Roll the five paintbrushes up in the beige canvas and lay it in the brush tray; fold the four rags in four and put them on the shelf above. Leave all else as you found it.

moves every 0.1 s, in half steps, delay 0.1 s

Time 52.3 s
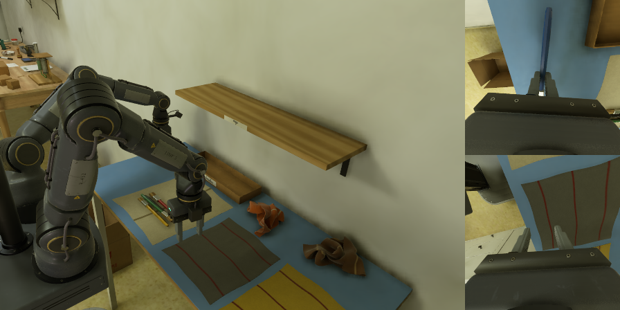C528 R479670434500600500585500552050e440560389 L430686589500600500551500414011e370599550

L464486418500526500500
L468488413500526500500
L474490416497526501500
L480492422497526501500
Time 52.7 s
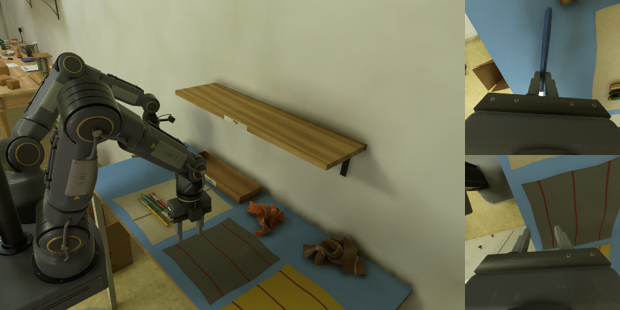C528 R479670434500600500585500552050e440560389 L423684572500600501533501406011e361587545

L487494426500526500500
L497498427500530500500e492484489
L508498429500534500500e501492494
L516500426500536500500
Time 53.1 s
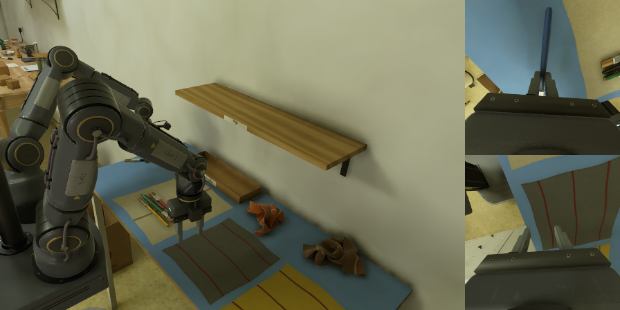C528 R479670434500600500585500552050e440560389 L422683556500600500513500401011e358581541

L523500419500536500500
L528500413500534500500
L532500410500534500500
L536502408498536499500
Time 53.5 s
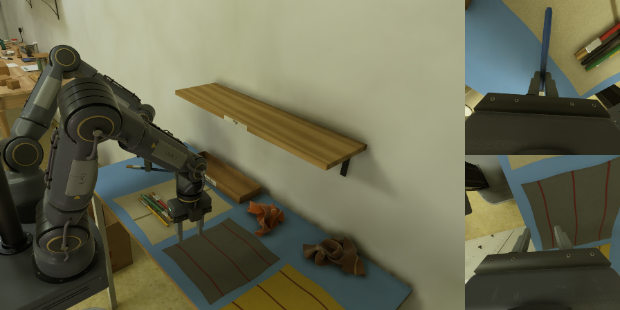C528 R479670434500600500585500552050e440560389 L427683539500600501487501401011e362579539

L538502409498536499500
L540502412500534500500
L538502416500534500500
L537502422500536500500e548518488
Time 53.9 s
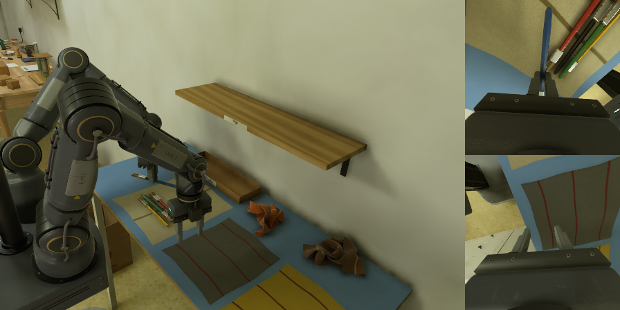C528 R479670434500600500585500552050e440560389 L435684520500600500462500408011e372580535

L533502429500536500500
L530504439498534499500
L525504447498534499500
L518506464500536500500
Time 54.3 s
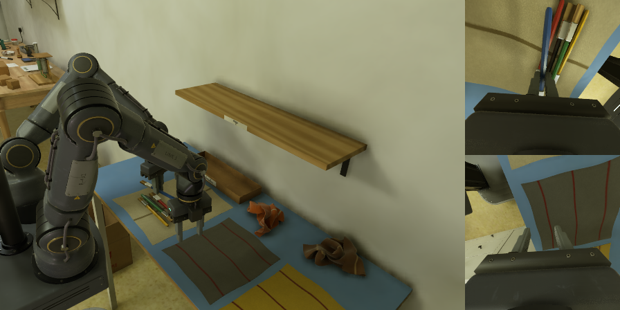C528 R479670434500600500585500552050e440560389 L443685506500600500439500421011e381583532

L510506478501532498500
L505510487501520498500
L501512494
L499520497
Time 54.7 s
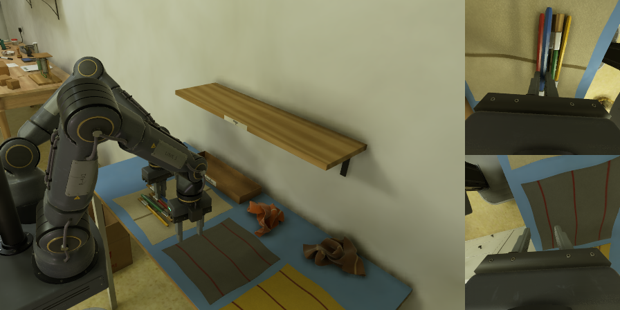C528 R479670434500600500585500552050e440560389 L445687501500600500425500434011e386586531

L498524499
L498528499
L497528501
L497518501
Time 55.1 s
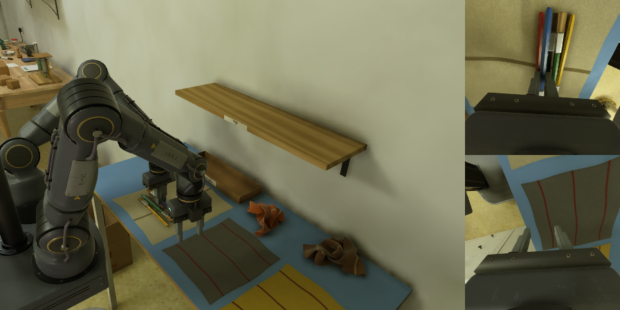C528 R479670434500600500585500552050e440560389 L445692501500600500425500434011e388588531

hold
hold
L498498499500500500510
L498498499500500500507
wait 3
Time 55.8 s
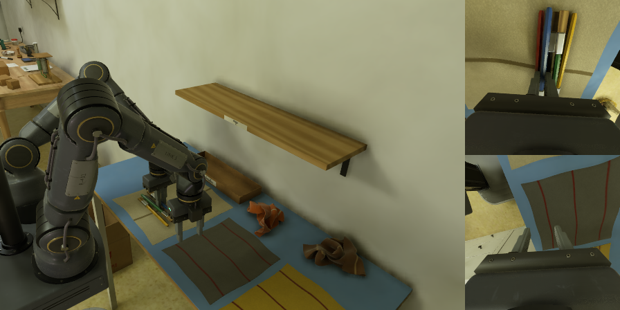C528 R479670434500600500585500552050e440560389 L445694501500600500425500434011e390589531

hold
hold
hold
hold
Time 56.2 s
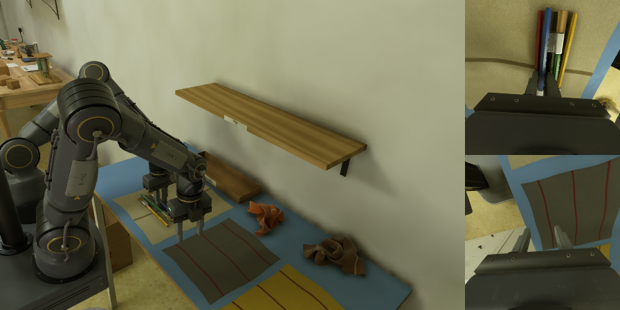C528 R479670434500600500585500552050e440560389 L445694501500600500425500434018e390589531

hold
hold
R482512515498498499500 L497478501
R466524532498494499497 L496458500
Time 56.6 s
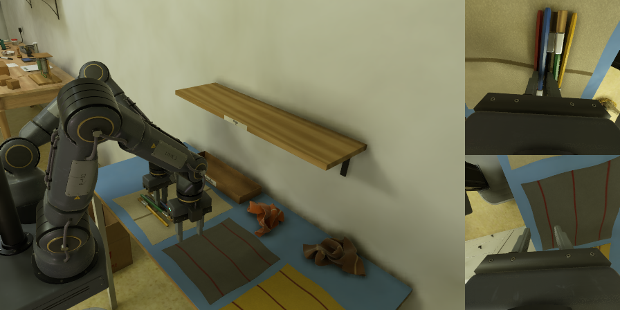C528 R479670434500600500585500552050e440560389 L445694501500600500425500434018e389589531

R458528538500492500500 L496458500
R456528537502492501500 L493470501500500500504
R458528538503494499500 L489484503e486498508
R458528538500494500497 L482494504500500500509e485498510
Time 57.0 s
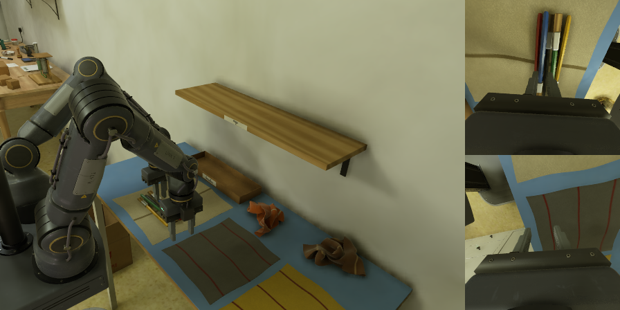C528 R472676441500600500583500556047e445561393 L445687501500600501425501434018e386585531

R458528538500494500500 L469500506
R458528538500494500500 L457502508500500500513
R459528537500492500500 L444504510
R456530537500492500500 L432508510500500500504
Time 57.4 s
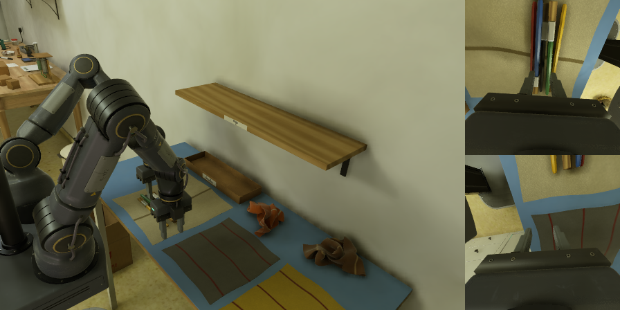C528 R464682448500600500581500559044e450563401 L440686502500600501425500434031e381584533

R457530536501494498500 L422512512
R459528537501494498496 L415516512500500500505
R460528539502492501500 L407522514
R462526536502494501500 L409524515
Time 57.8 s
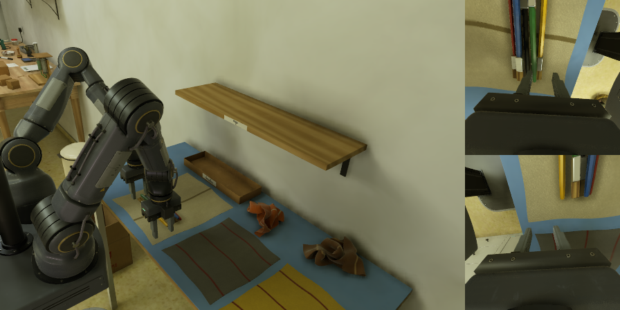C528 R456688456500600500577500563044e454566413 L426688505500600500425501434040e372579534

R475516520500496500500 L440516510
hold
R500498500
L499498497
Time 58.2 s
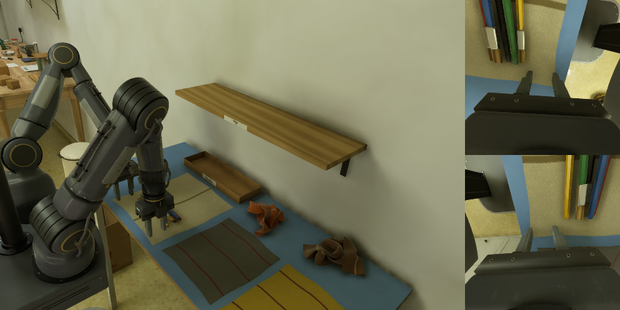C528 R449693462500600500575500566040e455568420 L411692507501600500425501434040e365576535

hold
hold
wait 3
L501500498
hold
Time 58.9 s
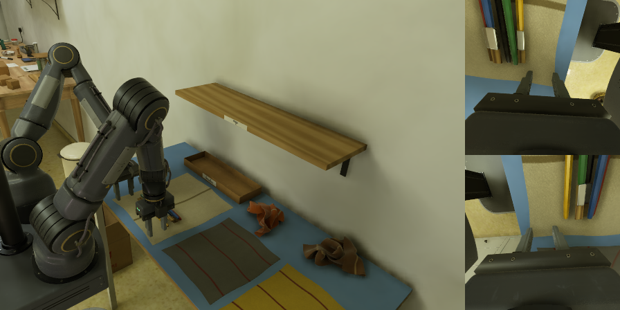C528 R449693462500600500575500566040e455568420 L411692507500600500425500434040e365576535

R499498497
hold
hold
R498508499 L498508499
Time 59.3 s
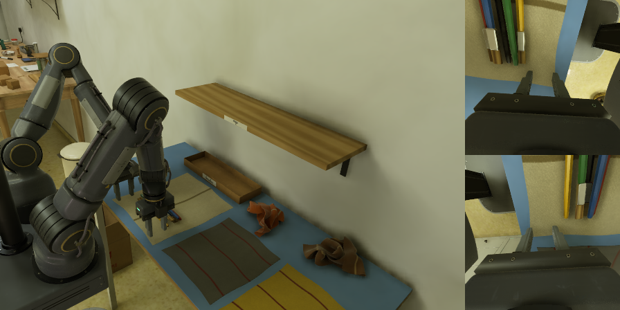C528 R449692462500600500575500566040e455568420 L411692507500600500425500434040e365577535

R498516499 L498516499
R498520499 L498518499
R498518499 L498518499
R498518499 L497518498
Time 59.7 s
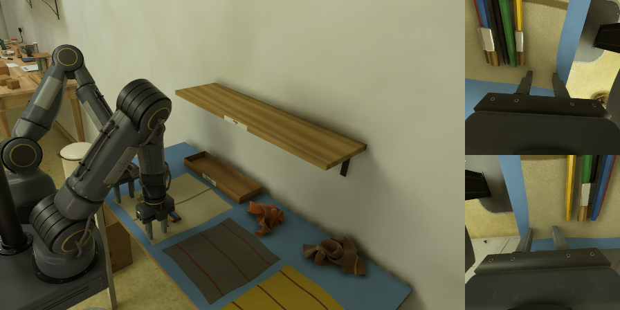C528 R449696462500600500575500566040e456569423 L411696507500600500425500434040e367578535

R498516499 L497518498
R498510499 L499510497
hold
hold
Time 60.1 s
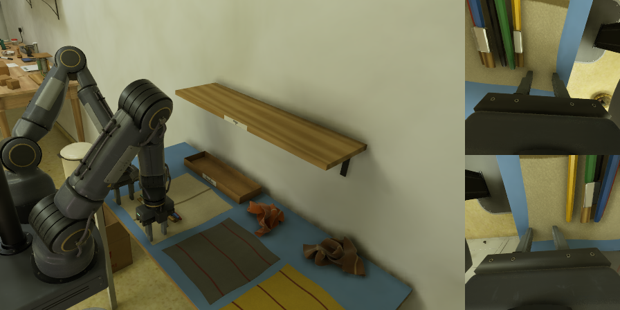C528 R449697462500600500575500566040e456570425 L411697507500600500425500434040e369579536

hold
R498510499502500501490 L498510499500500500490
R498510499502500501490 L498510499500500500490
R498510499500500500490 L498510499500500500490
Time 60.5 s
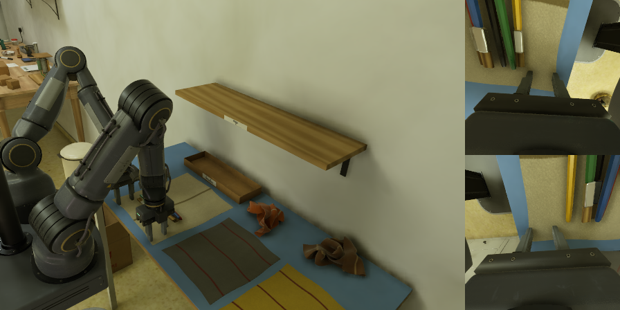C528 R449697462500600500575500566040e456570425 L411697507500600500425500434040e369579536

hold
hold
L498510499
R499510497500500500495 L498510499500500500495
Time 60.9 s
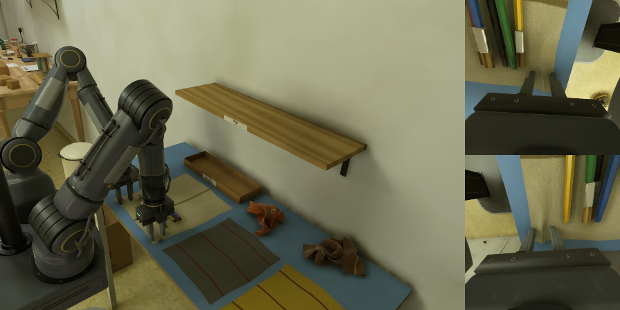C528 R449697462500600500575500566031e456570425 L411697507500600500425500434031e369579536

hold
R500510500500500500495 L498510499500500500495
hold
R501510498502500501491 L500510500500500500491
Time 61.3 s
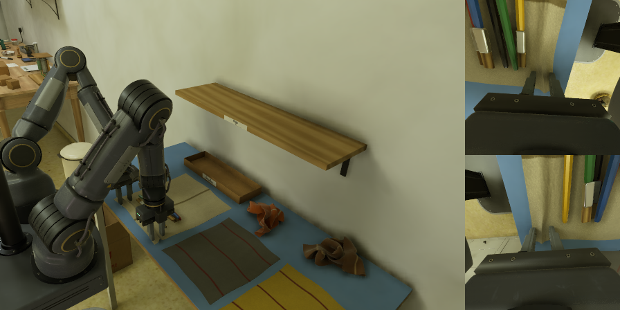C528 R449697462500600500575500566026e456570425 L411697507500600500425500434026e369579536

hold
R499510497500500500493 L500510500500500500494
hold
R499510497500500500495 L497510501501500498494
